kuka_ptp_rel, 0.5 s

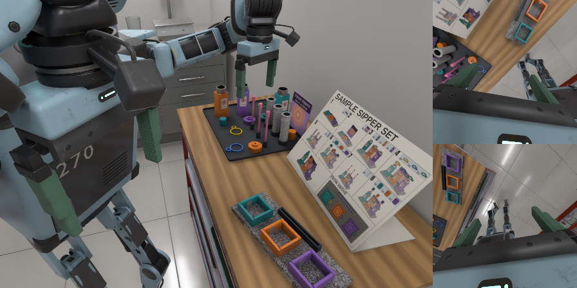R joints 131 37 -73 101 -63 115 -107, 395 -174 458, 0 0 -100, 0 -100 0, 110. L joints 110 70 -62 120 109 -113 37, 358 339 359, 1 -5 -100, -32 -95 5, 110. Torso joints 479. Base. Camera 598 -313 658, -40 71 -57, 88 47 -2

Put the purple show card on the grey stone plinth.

R: PTP_REL {A1 -0.01, A2 0.02, A3 0.00, A4 -0.05, A5 -0.03, A6 0.02, A7 -0.06}
L: PTP_REL {A1 -3.65, A2 18.16, A3 3.48, A4 2.83, A5 0.49, A6 -0.46, A7 -29.14}
